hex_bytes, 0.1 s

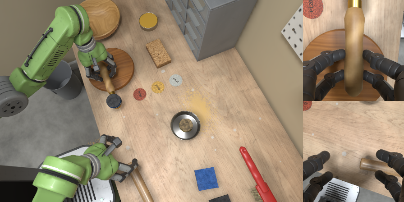R -138 694 71, 30 92 26, 67 0 -75, 69, tips 18 -43 146, 18 42 147, -18 42 147, -18 -42 146. L -226 761 376, 12 98 -17, -93 5 -37, 22, tips 18 19 146, 18 -19 146, -18 -18 146, -18 20 145. Camera 823, -6 94 32, 100 7 0

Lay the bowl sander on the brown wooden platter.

8027FC80180080080073A8008008008008008008008008008008008007067CB7E2800800800F1A800800800800800800800800800800800800
